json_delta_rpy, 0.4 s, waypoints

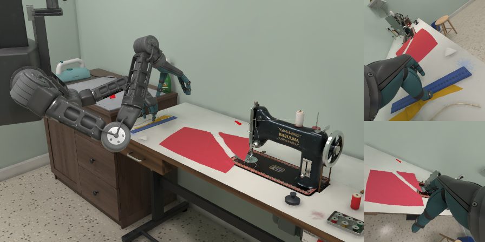R 559 -219 327, 0 0 -100, 100 0 0, 96, tips 15 -12 123, 21 106 124, 4 106 125, -12 107 122. L 588 226 52, 1 -2 -100, -44 90 -2, 32, tips 15 -14 124, 15 -80 125, 6 -43 74, -10 -40 66. Base. Camera 63 -1602 801, 33 86 -38, 93 -36 0

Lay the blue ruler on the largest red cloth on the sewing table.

{"right": {"position": {"x": 0.2, "y": 0.0, "z": 0.0}, "thumb": {"thumb_x": -0.2, "thumb_y": 0.1, "thumb_z": 0.0}, "index": {"index_x": 0.0, "index_y": -0.1, "index_z": 0.0}, "middle": {"middle_x": -0.1, "middle_y": -0.1, "middle_z": 0.0}, "ring": {"ring_x": -0.1, "ring_y": -0.1, "ring_z": 0.1}}, "left": {"position": {"x": -94.4, "y": -34.4, "z": 3.0}, "rotation": {"roll": 0.8, "pitch": 0.8, "yaw": -3.7}, "thumb": {"thumb_x": 0.1, "thumb_y": 0.3, "thumb_z": 0.0}, "index": {"index_x": -0.5, "index_y": -0.3, "index_z": 0.0}, "middle": {"middle_x": 0.0, "middle_y": 0.1, "middle_z": -0.5}, "ring": {"ring_x": 0.0, "ring_y": 0.0, "ring_z": -0.4}}}
